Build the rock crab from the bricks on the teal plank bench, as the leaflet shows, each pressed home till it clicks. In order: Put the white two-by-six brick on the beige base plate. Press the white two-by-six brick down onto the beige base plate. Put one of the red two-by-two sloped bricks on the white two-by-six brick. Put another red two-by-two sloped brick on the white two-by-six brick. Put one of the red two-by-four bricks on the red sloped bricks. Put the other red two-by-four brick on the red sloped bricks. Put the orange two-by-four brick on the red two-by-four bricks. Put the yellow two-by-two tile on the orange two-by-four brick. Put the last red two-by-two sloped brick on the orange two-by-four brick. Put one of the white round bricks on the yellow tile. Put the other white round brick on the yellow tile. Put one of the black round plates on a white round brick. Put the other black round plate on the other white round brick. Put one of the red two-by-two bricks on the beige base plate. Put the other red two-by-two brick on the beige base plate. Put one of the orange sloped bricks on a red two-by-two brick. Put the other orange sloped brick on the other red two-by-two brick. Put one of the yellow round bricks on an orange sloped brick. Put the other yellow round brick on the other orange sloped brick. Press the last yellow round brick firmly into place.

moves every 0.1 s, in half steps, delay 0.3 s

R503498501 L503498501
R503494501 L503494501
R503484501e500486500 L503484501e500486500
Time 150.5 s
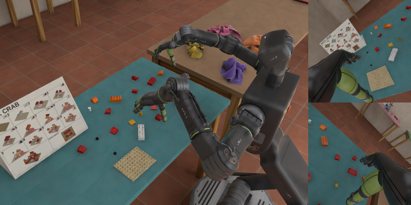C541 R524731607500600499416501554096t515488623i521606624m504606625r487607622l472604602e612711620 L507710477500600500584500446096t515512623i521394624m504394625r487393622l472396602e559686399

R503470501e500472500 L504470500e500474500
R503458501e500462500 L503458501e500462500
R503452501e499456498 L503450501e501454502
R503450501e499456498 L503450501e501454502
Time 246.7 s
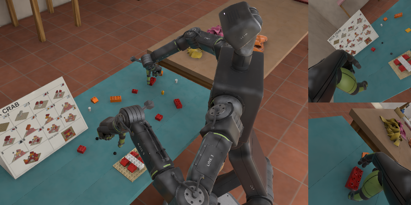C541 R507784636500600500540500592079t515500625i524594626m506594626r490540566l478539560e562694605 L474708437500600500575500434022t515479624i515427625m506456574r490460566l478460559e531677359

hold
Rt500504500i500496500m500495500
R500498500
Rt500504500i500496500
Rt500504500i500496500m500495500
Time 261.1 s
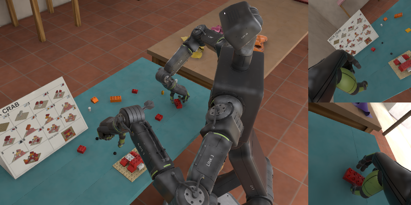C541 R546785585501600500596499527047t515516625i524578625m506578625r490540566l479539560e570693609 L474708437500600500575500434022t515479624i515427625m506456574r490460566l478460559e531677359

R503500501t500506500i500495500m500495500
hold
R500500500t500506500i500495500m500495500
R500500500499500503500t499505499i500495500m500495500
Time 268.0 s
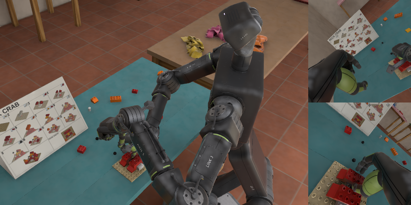C541 R483776481499600499426500567031t514523624i523569625m506569624r490542556l478541551e526714537 L474708437500600500575500434022t515479624i515427625m506456574r490460566l478460559e531677359

Ri500502501r500500503l500500502
Rt501500500m500501500r500500502l500500502
R504496503t500494500i500506500m500507500r500500502
R501488511500502500500i500506500r500500502
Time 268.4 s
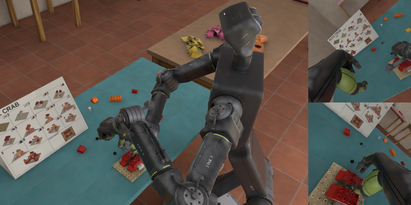C541 R482774481499600499426500567035t515522624i524572625m506571625r490540562l478540556e526713537 L474708437500600500575500434022t515479624i515427625m506456574r490460566l478460559e531677359

R497480524500504500500r500500502l500500502
R487484554500512500500r500500502
R481492584500522500500r500500502
R475498608500532500500l501500501e495474561
R474502619500538500500e486450559
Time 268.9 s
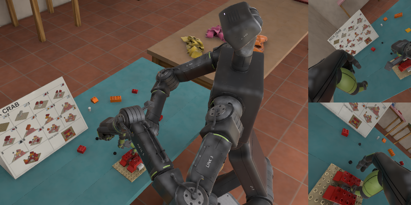C541 R482772483499600499427500568046t515516624i524577625m506577625r490540564l478539557e525712539 L474708437500600500575500434022t515479624i515427625m506456574r490460566l478460559e531677359

R471504623500542500500e490454555
R470504626500546500500
R472504625499544498500
R472504625499540498500
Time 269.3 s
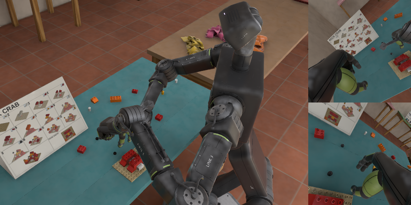C541 R477771505499600500443500582047t515516624i524578626m506578625r490540566l479539559e524706552 L474708437500600500575500434022t515479624i515427625m506456574r490460566l478460559e531677359

R471506623502534499500
R471506623502526499500
R471504623500514500500
R470504626
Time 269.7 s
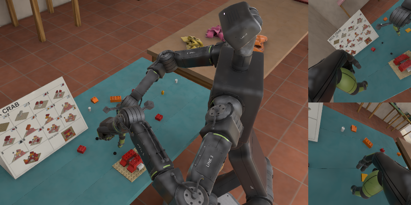C541 R470773533500600499473501596047t515516624i524578626m506578625r490540566l479539559e526702564 L474708437500600500575500434022t515479624i515427625m506456574r490460566l478460559e531677359

R472504625
R473506622501500502500
R476504614
R479504599
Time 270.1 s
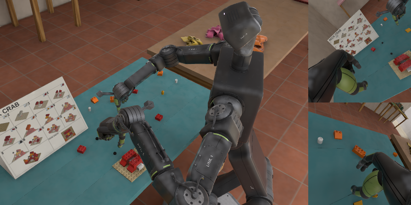C541 R463775560500600500486500599047t515516624i524578626m506578625r490540566l479539559e529700572 L474708437500600500575500434022t515479624i515427625m506456574r490460566l478460559e531677359

R485502571
R492502545
R497500520
R500498504
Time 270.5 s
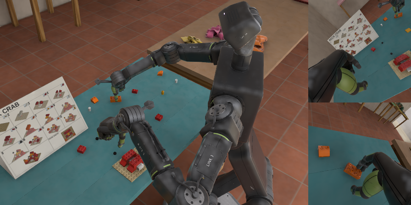C541 R457776585500600500486500599047t515516624i524578626m506578625r490540566l479539559e531699576 L474708437500600500575500434022t515479624i515427625m506456574r490460566l478460559e531677359

hold
R503498501
R503500501
R504508500
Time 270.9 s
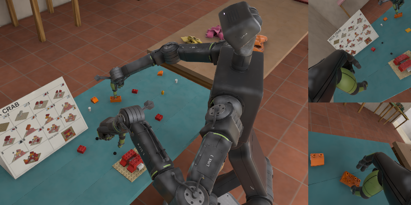C541 R456777591500600500486500599047t515516624i524578626m506578625r490540566l479539559e531699576 L474708437500600500575500434022t515479624i515427625m506456574r490460566l478460559e532677359

R505520497500498500500
R504530498
R503532501500498500500
R503528501
R503518501
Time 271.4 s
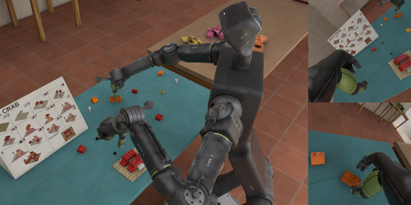C541 R456780590500600500485500599047t515516624i524578626m506578625r490540566l479539559e531701574 L474708437500600500575500434022t515479624i515427625m506456574r490460566l478460559e531677359

R503508501
hold
hold
hold
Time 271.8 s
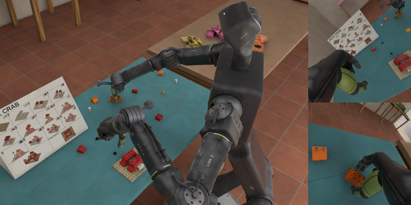C541 R456785590500600500484500599047t515516624i524578626m506578625r490540566l479539559e530704571 L474708437500600500575500434022t515479624i515427625m506456574r490460566l478460559e531677359

hold
R504498500t500505500i500495500m500495500
R505498502501500497500
Ri500495500m500495500
Rt500504500i500494500m500495500
Rt500504500i500495500m500495500
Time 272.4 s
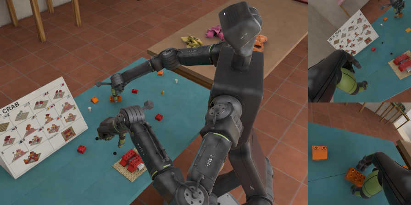C541 R456786590500600500484500599045t515516624i524577626m506577625r490540566l479539559e530704571 L474708437500600500575500434022t515479624i515427625m506456574r490460566l478460559e531677359

Ri500494500m500495500
Rt500504500i500494500m500495500
Rt500499500i500494500m500495500
Rt500501500i500498500m500499500
